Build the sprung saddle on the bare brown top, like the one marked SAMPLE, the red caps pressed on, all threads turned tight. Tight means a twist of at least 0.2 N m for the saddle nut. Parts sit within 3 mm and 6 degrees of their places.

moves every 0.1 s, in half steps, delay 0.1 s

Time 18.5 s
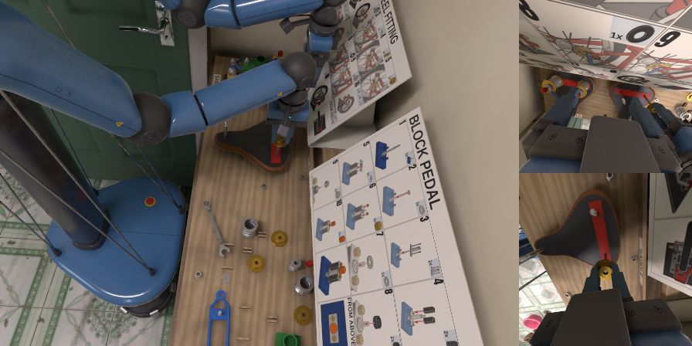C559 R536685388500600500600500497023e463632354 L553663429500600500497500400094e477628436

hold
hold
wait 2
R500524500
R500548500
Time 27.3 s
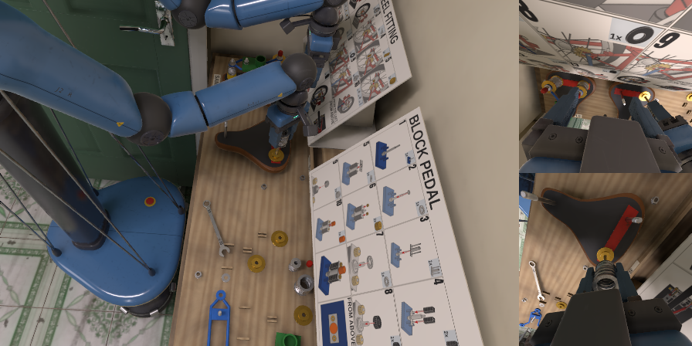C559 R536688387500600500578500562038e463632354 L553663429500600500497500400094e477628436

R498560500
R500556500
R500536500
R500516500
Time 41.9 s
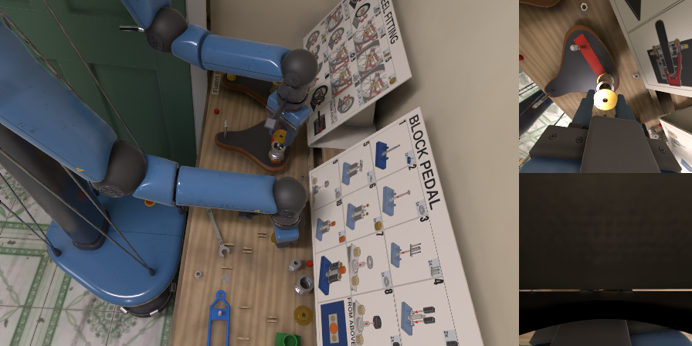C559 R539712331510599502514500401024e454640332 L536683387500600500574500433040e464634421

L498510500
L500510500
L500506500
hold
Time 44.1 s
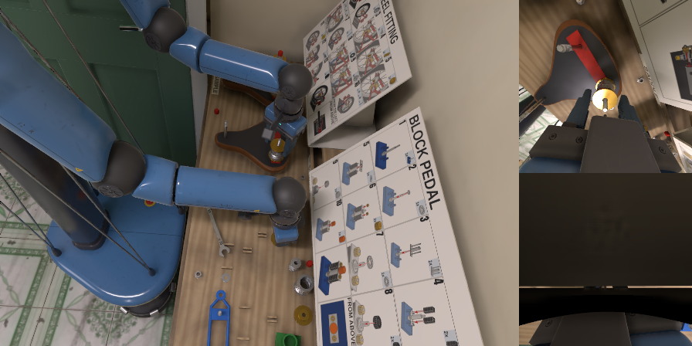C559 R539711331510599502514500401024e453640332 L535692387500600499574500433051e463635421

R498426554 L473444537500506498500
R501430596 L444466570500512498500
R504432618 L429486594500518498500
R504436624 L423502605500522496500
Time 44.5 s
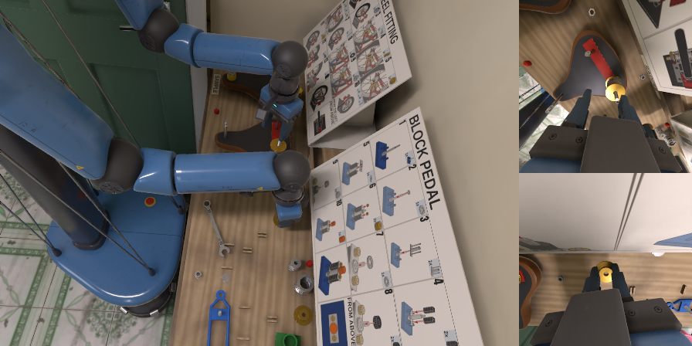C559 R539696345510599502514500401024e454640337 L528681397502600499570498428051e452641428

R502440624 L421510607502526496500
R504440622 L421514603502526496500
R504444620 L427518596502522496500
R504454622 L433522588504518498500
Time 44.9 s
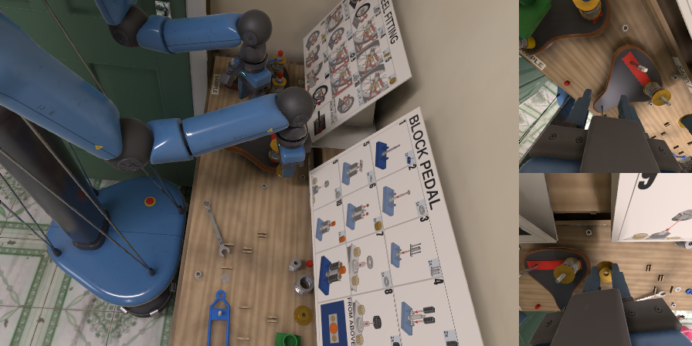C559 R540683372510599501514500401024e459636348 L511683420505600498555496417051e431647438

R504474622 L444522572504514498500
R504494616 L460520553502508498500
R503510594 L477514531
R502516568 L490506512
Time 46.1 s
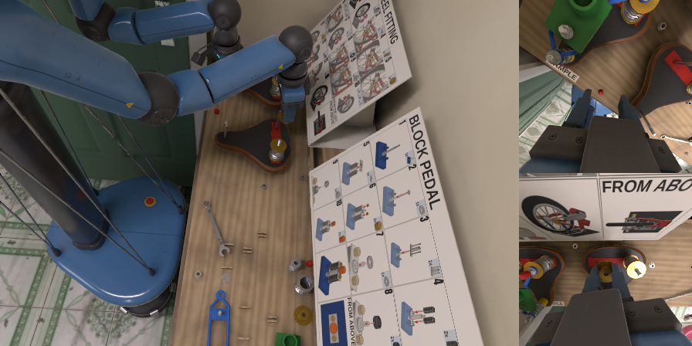C559 R540681405510599502514500401024e466627362 L500688434507600499547496412051e418648441

R489500524
R477500545
R481502537 L498500500
R493506516
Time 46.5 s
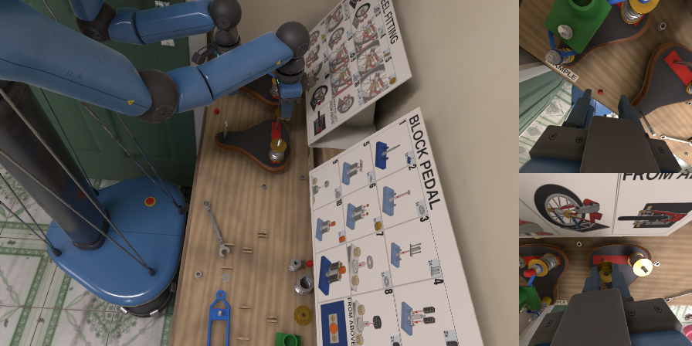C559 R538681411510599502514500401024e465627365 L500688434507600499547496412051e418648441

R498508504
R500508500
R500510498
R500510498
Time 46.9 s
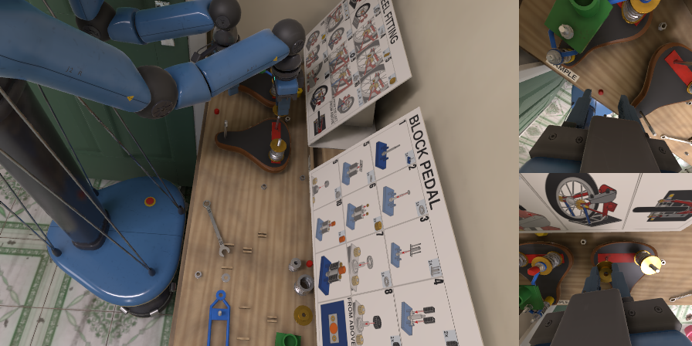C559 R537683412510599502514500401024e465627366 L500688434507600499547496412051e418648441

hold
hold
hold
hold
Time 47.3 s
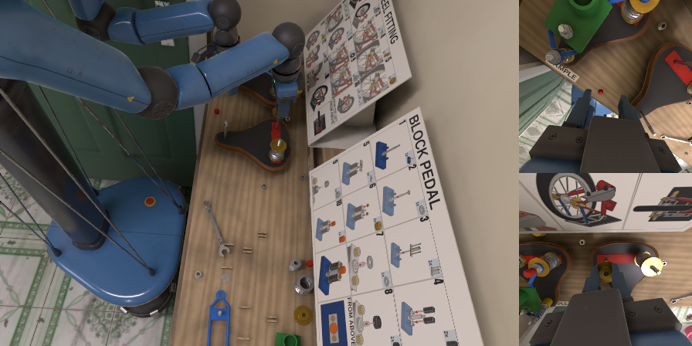C559 R537684412510599502514500401024e465627366 L500688434507600499547496412051e418648441

R498524500
R498548500
R500560500
R502560500
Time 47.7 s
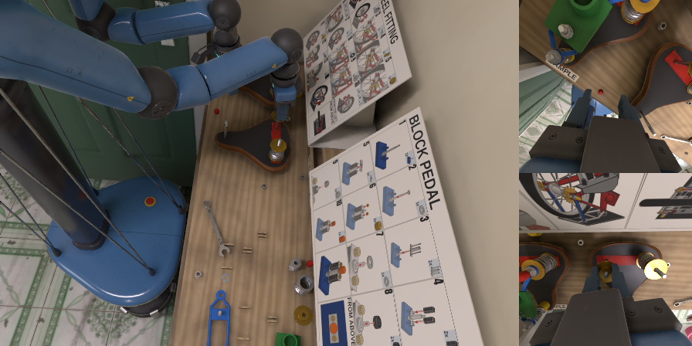C559 R537691412510599502514500401024e466626366 L500688434507600499547496412051e418648441

R500554500
R500540500
R500520500
hold
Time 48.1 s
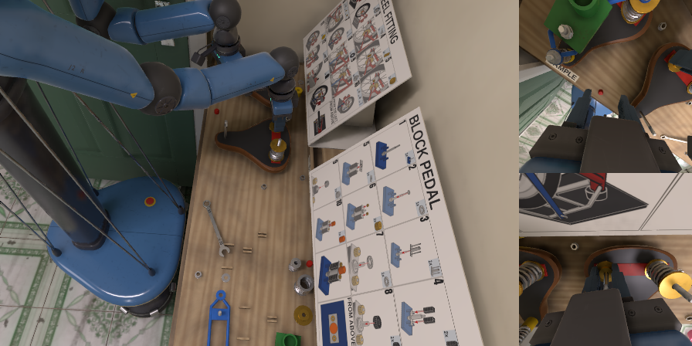C559 R537702412510599502514500401024e467625367 L500688434507600499547496412051e418648441

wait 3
R498500500500500500510
R498500500500500500508
hold
R500498500
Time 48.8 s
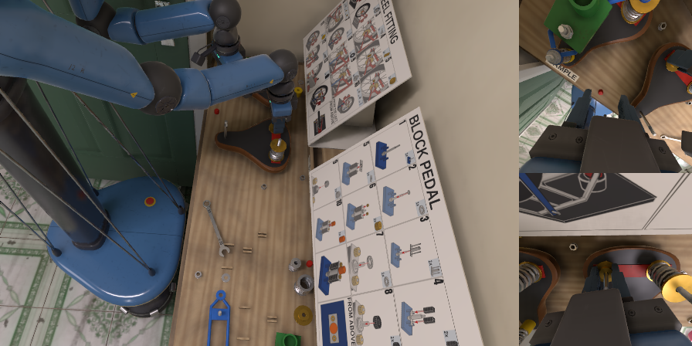C559 R537702412510599502514500401034e467625367 L500688434507600499547496412051e418648441

hold
hold
hold
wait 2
R500468500
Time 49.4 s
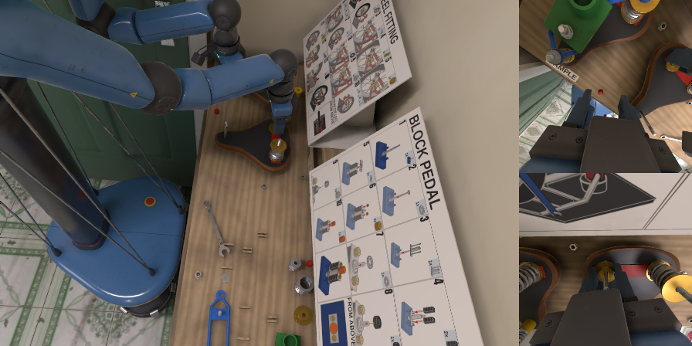C559 R537702412510599502514500401032e467625367 L500688434507600499547496412051e418648441

R500434498
R496404494
R489396480500502502500 L504500500500500500471
R470436441498506504500 L526504495502502498500
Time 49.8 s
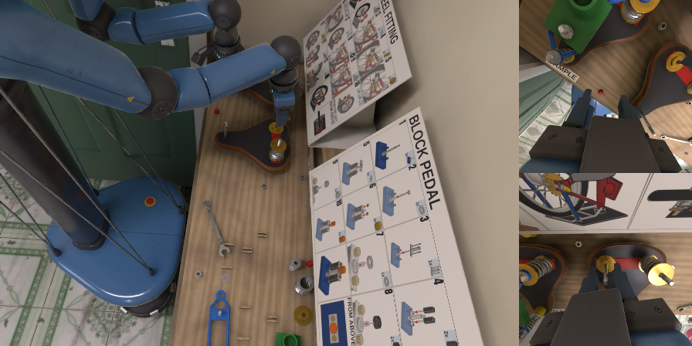C559 R537686411511599502514501401032e464628364 L500688434507600499547496412051e419648441

R451486402498510506500 L552508490504506492500
R452516377498514510500 L584514485505512484500
R466522371498516512500 L607518480509520478500
R482524377498514510500 L619520480513526472500
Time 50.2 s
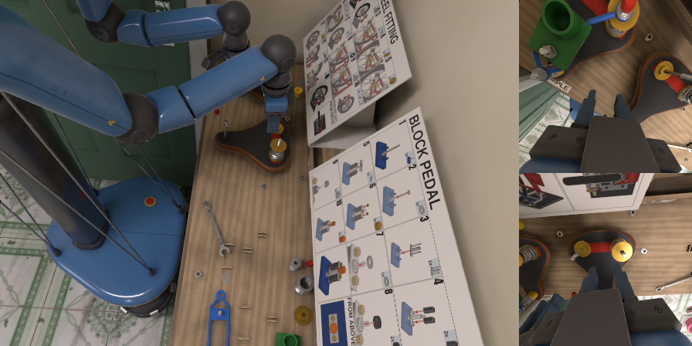C559 R528683390506600501506500400032e454638351 L514691432515599502541495409022e429647439

R494524388498512508500 L621520482515528469500
R501520410498508506500 L612518486513526472500
R504514434500506504500 L596520491509520478500
R503508460 L568528496506514486500
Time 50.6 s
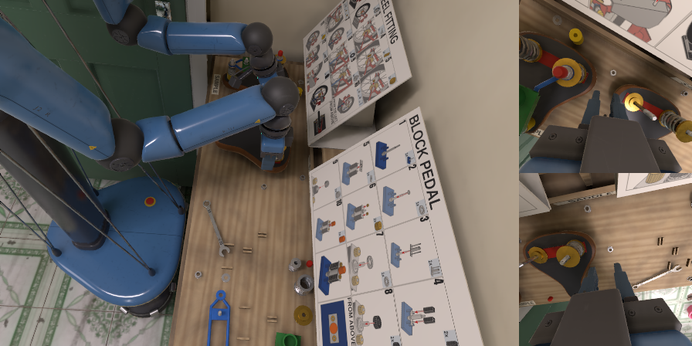C559 R527687368500600500498500400032e451640343 L539695429535594507522499402022e441645437

R501504480 L540532499504508492500
R500500494498500500500 L518526501
L506514502
hold
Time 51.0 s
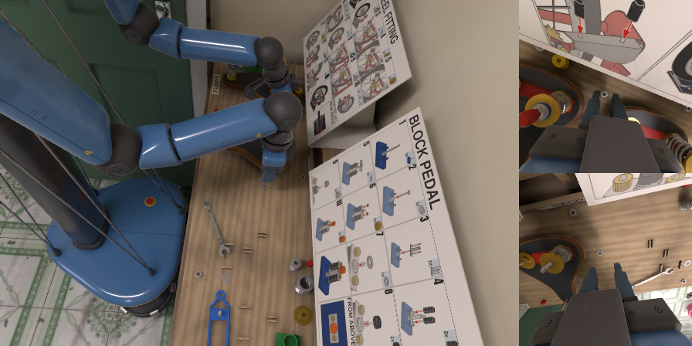C559 R528688364500600500497500400032e451640342 L547702428539592507517500401022e445644437

L500500500
hold
hold
hold
L506524500
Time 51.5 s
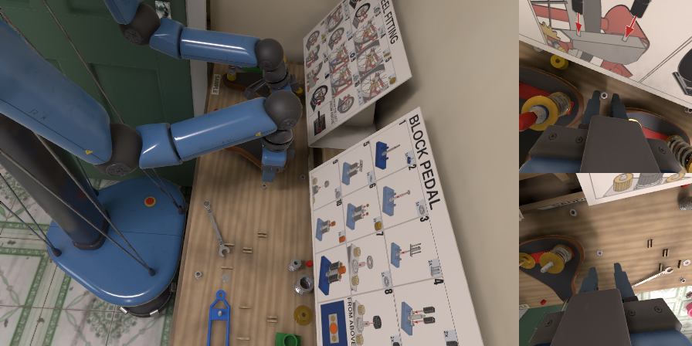C559 R528688364500600500497500400032e451640342 L547702428540592507517500401022e445644437

L512546502500498498500
L512544504
L508532502
L504516500
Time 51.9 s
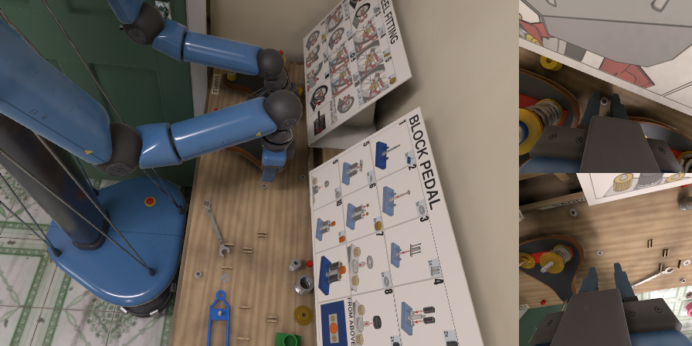C559 R528688364500600500497500400032e451640342 L549711429540591507518500402022e448643436

hold
R498500500
L500500500500500500485
L500500500
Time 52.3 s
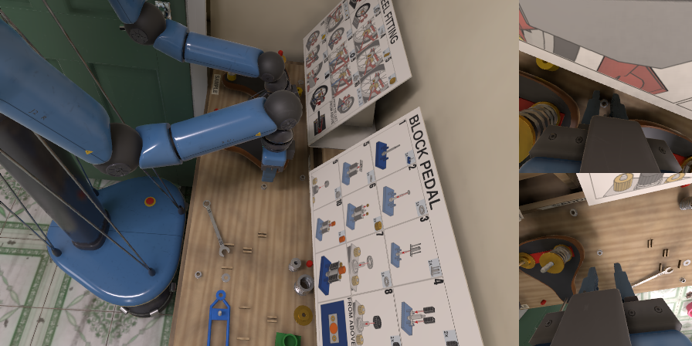C559 R527688364500600500497500400032e451640342 L550711429540591507518500402022e448643436

hold
hold
hold
hold
L492474498
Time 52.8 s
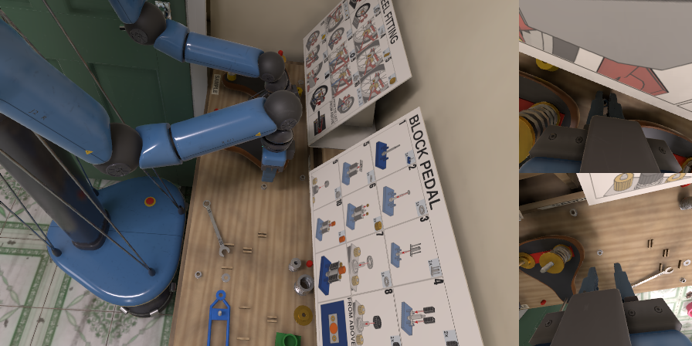C559 R527688364500600500497500400032e451640342 L550711429540591507518500402012e448643436

L480448499
L444444500
L410458501
L404484499
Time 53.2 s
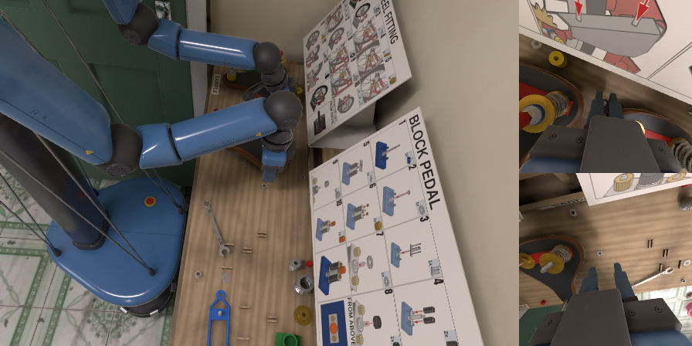C559 R528688364500600500497500400032e451640342 L541702429540591507518500402012e436646438

L418508499
L452530498
L482544497
L498542498
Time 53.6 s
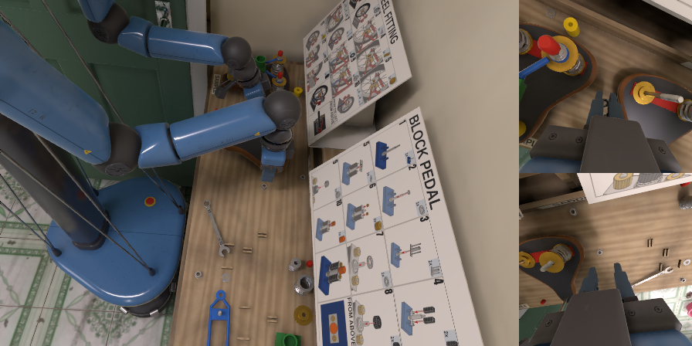C559 R527688364500600500497500400032e451640342 L527705428541591507518500402012e425647440

L500532500
L500520500
L498510500
hold
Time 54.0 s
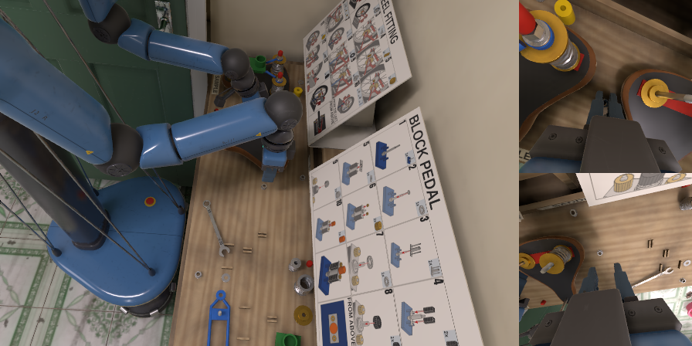C559 R528688364500600500497500400032e451640342 L527711428540591507518500402012e426647439

hold
L500500500
hold
hold
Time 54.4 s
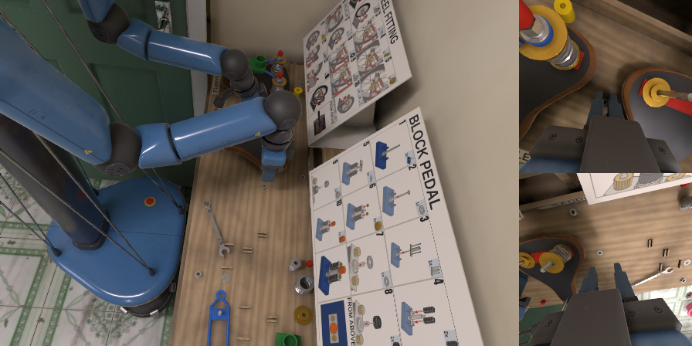C559 R527688364500600500497500400032e451640342 L527711428540591507518500402012e425647439

hold
L500498500500500500510
hold
L500500500
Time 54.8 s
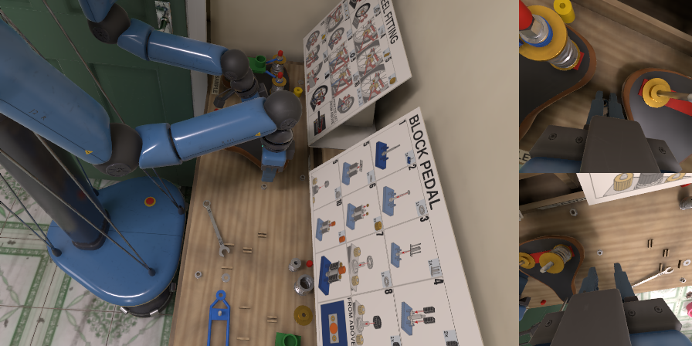C559 R527688364500600500497500400032e451640342 L527711428540591507518500402012e426647439

hold
hold
hold
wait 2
R505500472504516498516
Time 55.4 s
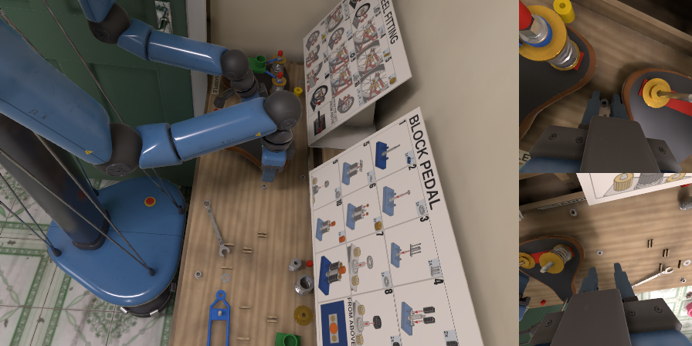C559 R527688364500600500497500400032e451640342 L527711428540591507518500402022e426647439

R510504444508534496500
R512506430514554494500
R512504430518568493500
R512502434520572493500
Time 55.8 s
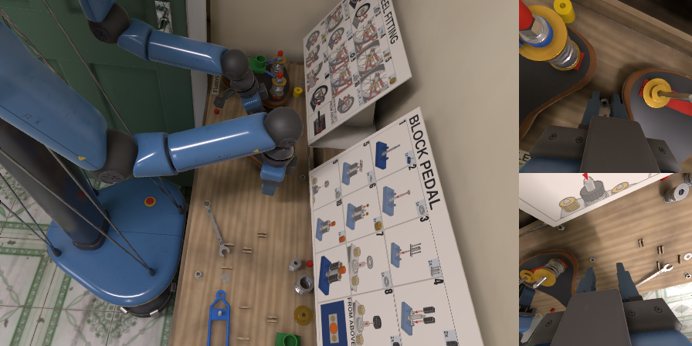C559 R530689352504600507467508406048e448642336 L527711428540591507518500402022e426647439

R512502442520572495500
R512502448522574497500
R512502450522574497500
R512504452522572497500
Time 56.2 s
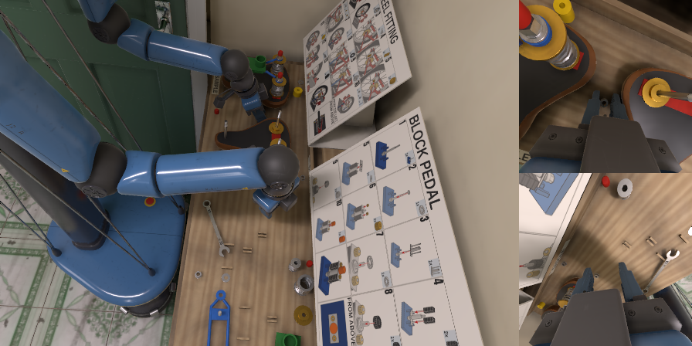C559 R533690339515597518423523441048e444643331 L527711428540591507518500402022e426647439

R512502452524572497500
R510502452526572497500
R510502452526572497500
R512500454528570499500
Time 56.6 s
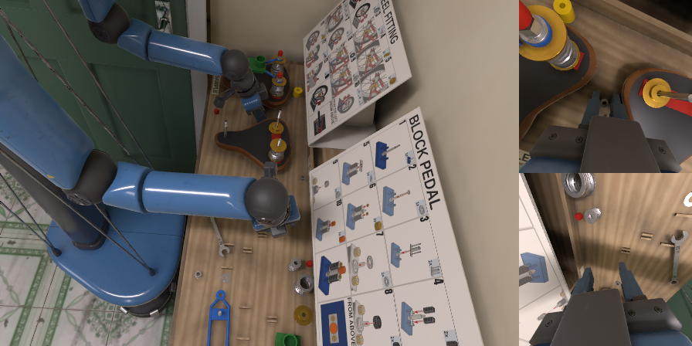C559 R535690329528593525405530495048e440645328 L527711428540591507518500402022e426647439

R512500452530570499500
R512500450530570499500
R512500448532570499500
R514502444534570497500
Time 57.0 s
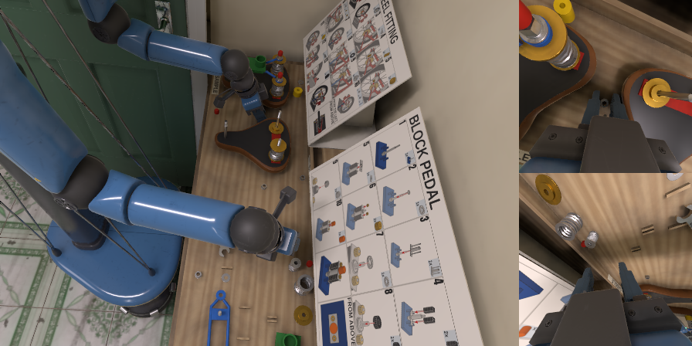C559 R538690318542587526417525550048e437645326 L527711428540591507518500402022e426647439

R512502438534568497500
R514502432532564497500
R516504431530556497500
R518520451522542497500
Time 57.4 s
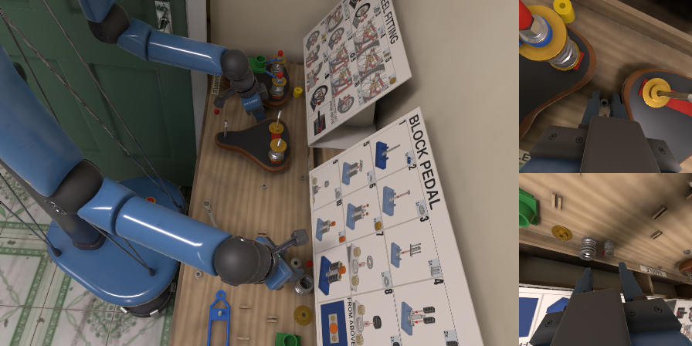C559 R541691304557579523453508588048e436645324 L527711428540591507518500402022e426647439

R521534475514526498500
R518528491
R508514500500502500500
R502504502
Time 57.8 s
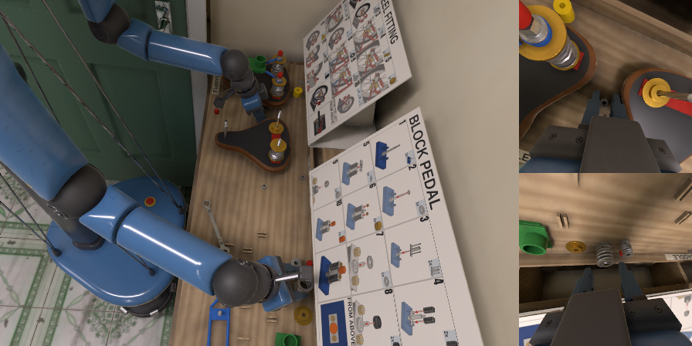C559 R545696298561576520468500595048e438645322 L527711428540591507518500402022e426647439

R500500502500500500500
hold
hold
hold
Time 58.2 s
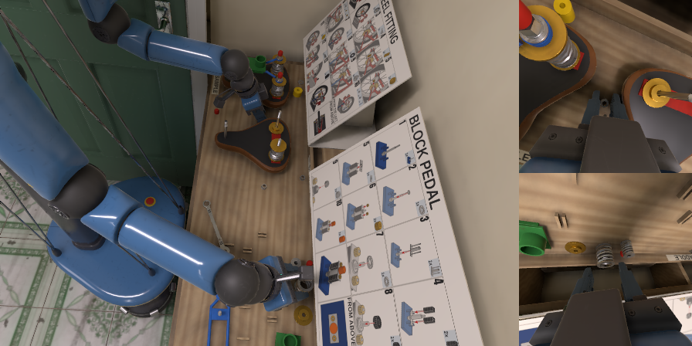C559 R545697298561576520469500595048e438645322 L527711428540591507518500402022e426647439

R508518504
R516538505
R522546507
R522544507
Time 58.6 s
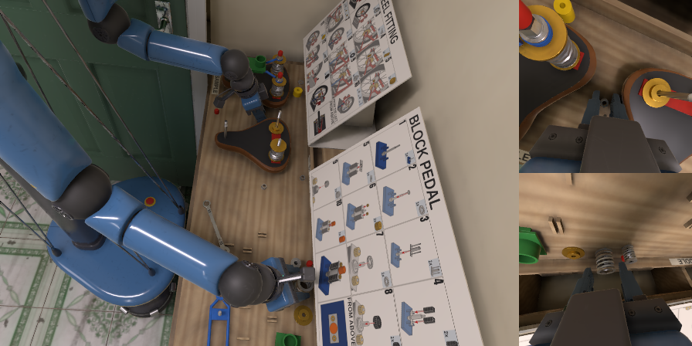C559 R548704300561576520469500595048e442644321 L527711428540591507518500402022e426647439

R516536505
R510522504
R504510502
R502502500
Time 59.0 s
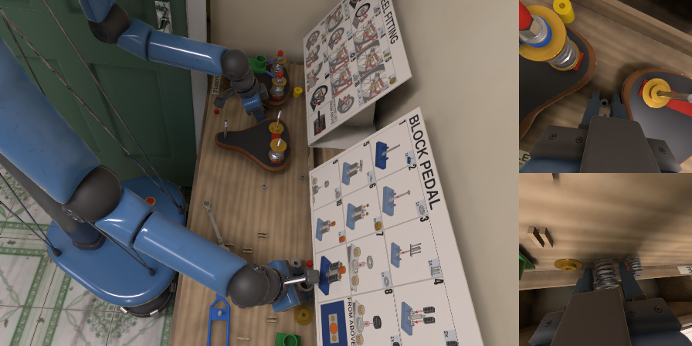C559 R551709301561577520469500595048e445642320 L527711428540591507518500402022e426647439

hold
R500498500500500500481
hold
hold
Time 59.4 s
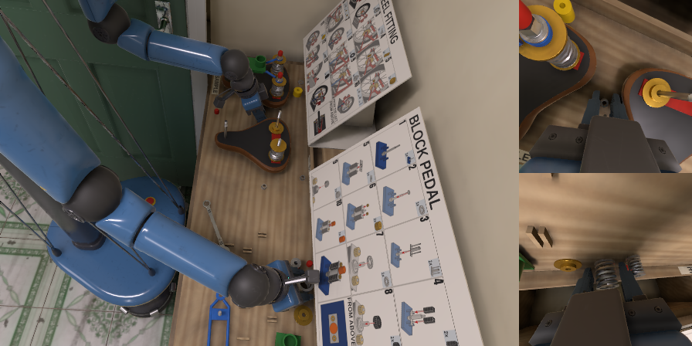C559 R551709300561577520469500595045e445642320 L527711428540591507518500402022e426647439

hold
hold
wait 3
R488472496 L490466498500500502500
R476444503 L478434501500504508500
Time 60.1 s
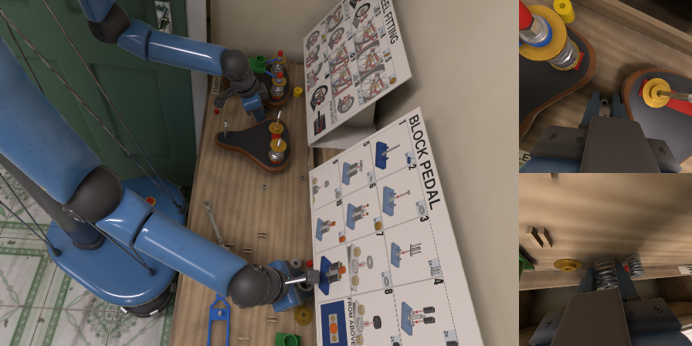C559 R551709301561577520468500595038e444643321 L527711428540591507518500402022e425648440

R471430541500494500500 L464422513499514528500
R471432585500488500500 L453424526500522548500
R476440613500484500500 L457434527496524548500
R480446623500480500500 L467450525493522536500
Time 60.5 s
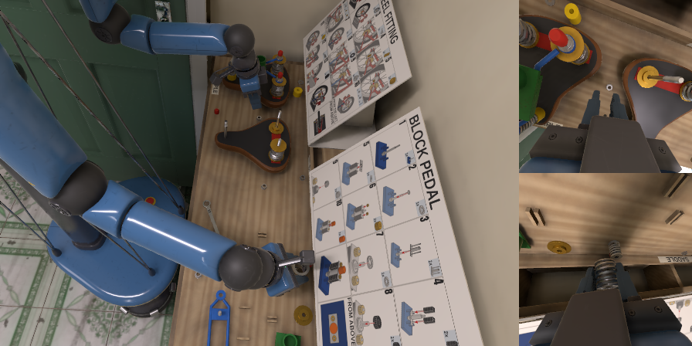C559 R545694312560577523463500593038e434646327 L519694431519598503506502400022e431647439

R480450625500478500500 L481470517497514520500
R478450625502476500500 L490486508498506510500
R476448625502476500500 L494494502
R474446625502474500500
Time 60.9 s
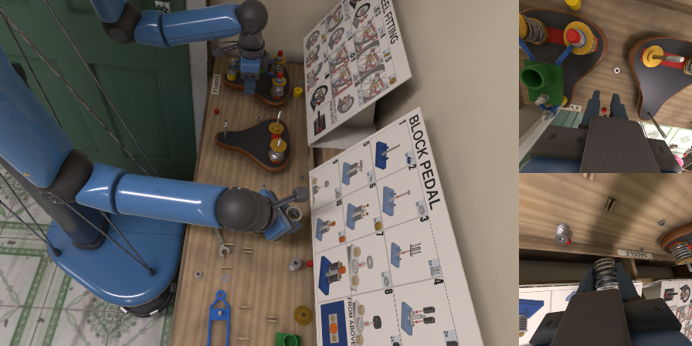C559 R540683339555577532449501586038e429647331 L515688434505600499497499400022e434647440

R476448625502474500500
R480452627502476500500
R488466630502478500500
R494482632502480500500
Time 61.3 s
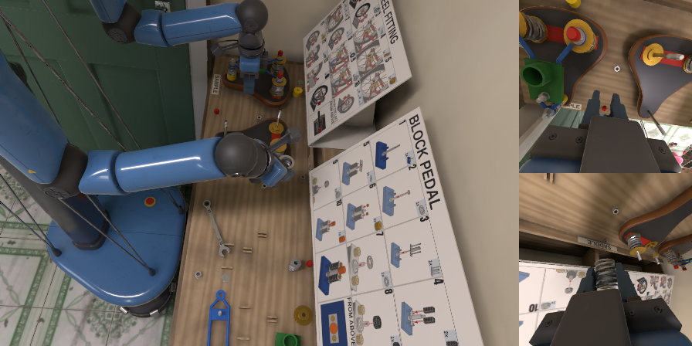C559 R535673366548577542435500576037e430647334 L515688434505600499497499400022e434647440

R504504624502484500500
R512520612502486500500
R515528590502490500500
R514528564
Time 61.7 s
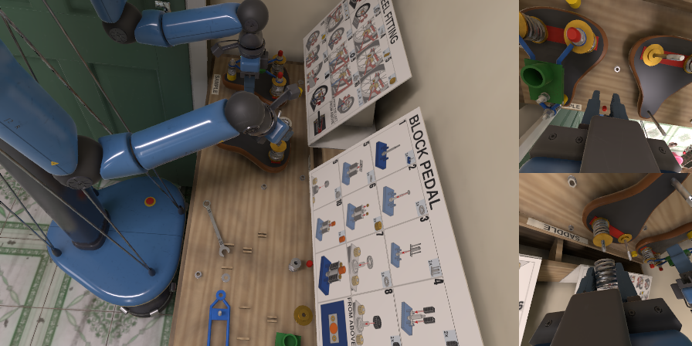C559 R536675392543577547426500568037e437645340 L515688434505600499497499400022e434647440

R511520536500498498500
R507508516500498498500
hold
hold
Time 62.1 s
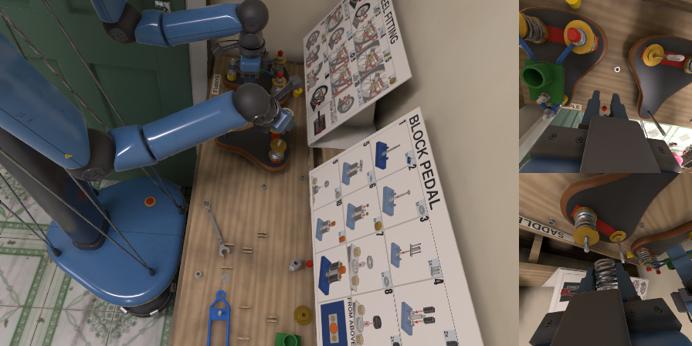C559 R538678398543577548425500566037e439645341 L515688434505600499497499400022e434647440

R500500500
hold
hold
hold
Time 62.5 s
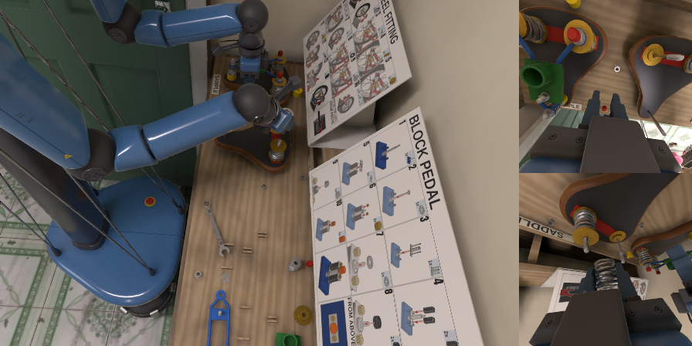C559 R538678398543577548425500566037e439645341 L515688434505600499497499400022e434647440

R497500526
R494500550
R492498558
R494500554
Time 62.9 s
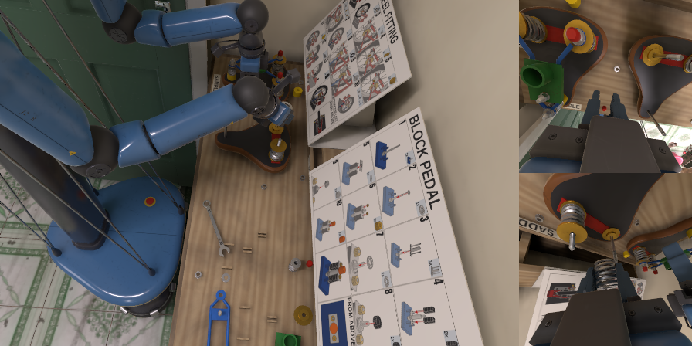C559 R537678407543577548425500566037e440644344 L515688434505600499497499400022e434647440

R497502536
R498504514
R498506502
R498508498
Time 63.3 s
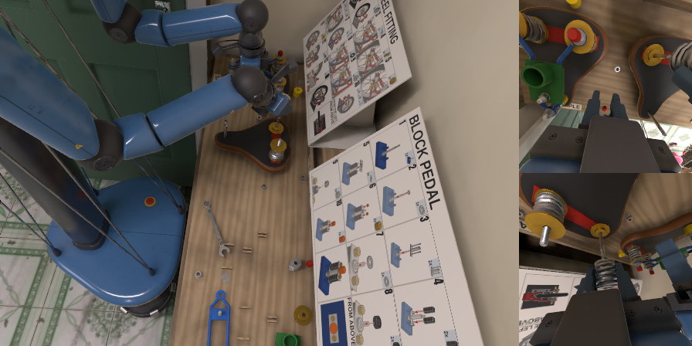C559 R536680412543577548425500566037e441643346 L515688434505600499497499400022e434647440

R500510498
R500510500
R500508500
R498512500
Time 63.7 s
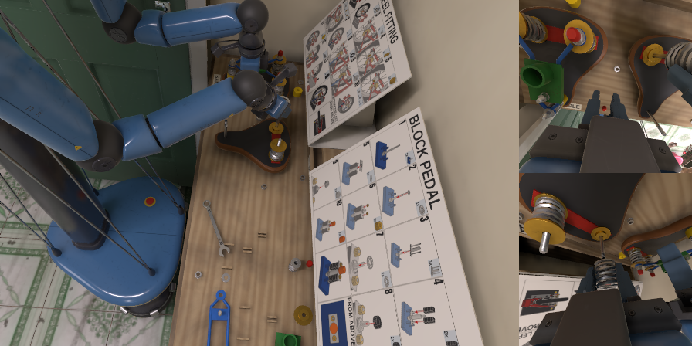C559 R536682412543577548425500566037e441643346 L515688434505600499497499400022e434647440

R500532500
R500552500
R498560500
R498558500
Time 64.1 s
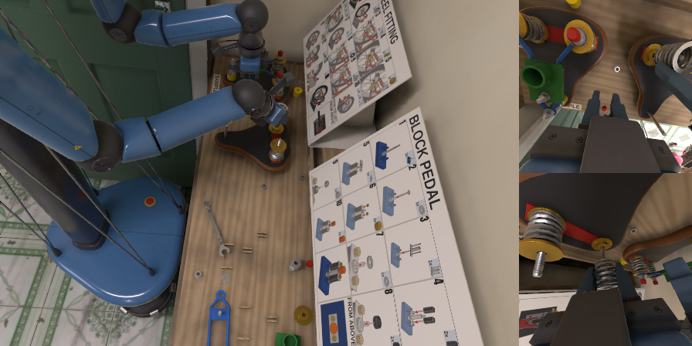C559 R536692412543577548425500566037e441644346 L515688434505600499497499400022e434647440

R500538500
R500516500
R500508498
R498508498
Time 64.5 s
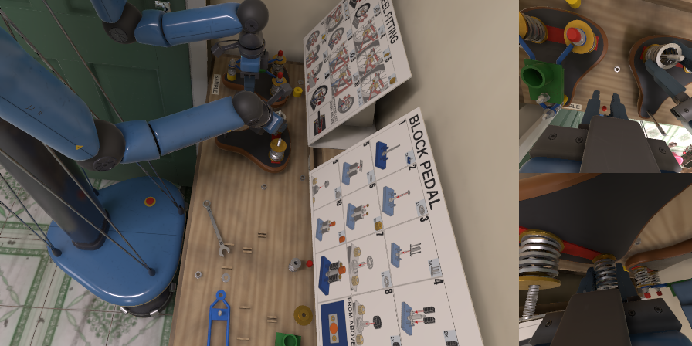C559 R536698412543577548425500566037e441643346 L515688434505600499497499400022e434647440

hold
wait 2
R500498502500500500510
R500498500500500500508
hold
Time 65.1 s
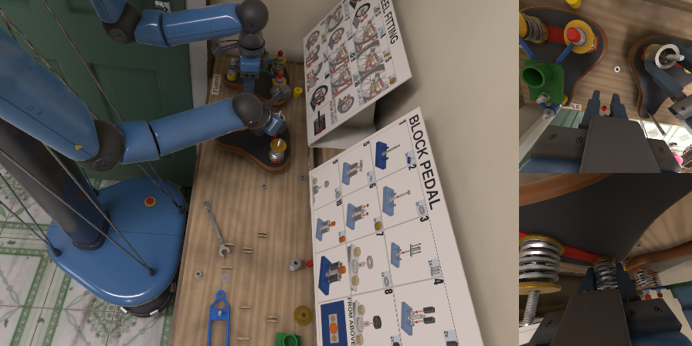C559 R536699412543577548425500566037e441643346 L515688434505600499497499400022e434647440

hold
hold
hold
hold
hold
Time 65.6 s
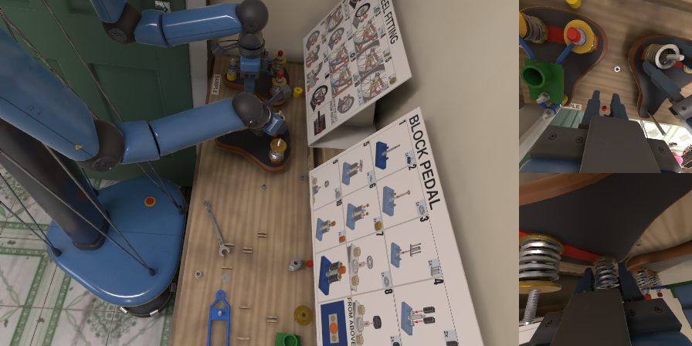C559 R536698412543577548425500566045e441643346 L515688434505600499497499400022e434647440

R500468500
R500432498
R500404488500502500500
R501400466500504500500
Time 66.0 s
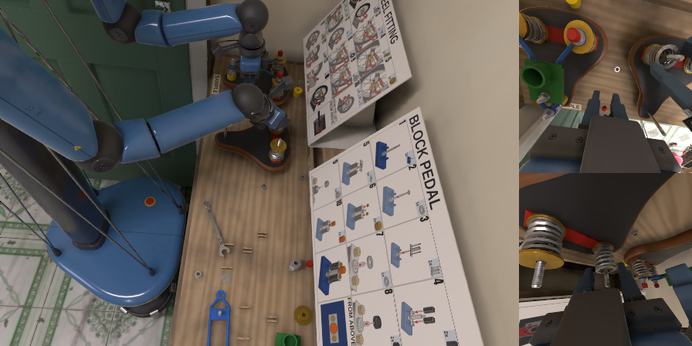C559 R536686411543576548426500567045e440644345 L515688434505600499497499400022e434647440

R505440422500510500500
R510486382500516502489
R512508362500522502500
R511512358500526500500
